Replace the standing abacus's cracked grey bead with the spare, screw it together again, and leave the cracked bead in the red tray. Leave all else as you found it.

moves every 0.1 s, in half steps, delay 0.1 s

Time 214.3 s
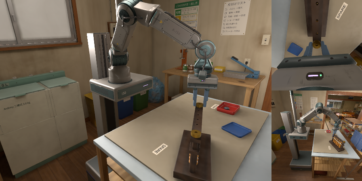C519 R568573410500600500414500551029e499472447

R500500500500626500500
R500500500500624500500
R500500500500624500500
R500500500500624500500
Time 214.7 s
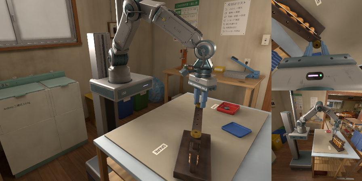C519 R568573410500600500487500599029e506469453

R498500501498624501500
R498500501498624501500e525490523
R498500501500624500500
R498500501500624500500
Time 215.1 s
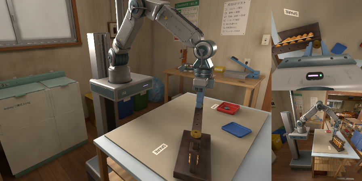C519 R568573410500600500570500572029e511467458

R498500501498622501500
R498500501498622501500
R498500501500624500500
R498500501500624500500
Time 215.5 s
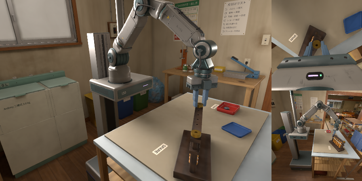C519 R568573410500600500600500491029e517466463

R498500501500624500500
R500500500500624500500
R500500500500624500500
R498500501500624500500
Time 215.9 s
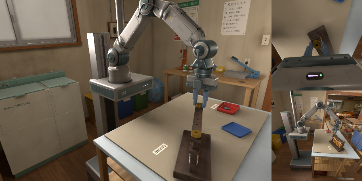C519 R568573410500600500555500416029e524466469

R498500501498624501500
R498500501498616501500
R498500501500574500500
R500500500500530500500
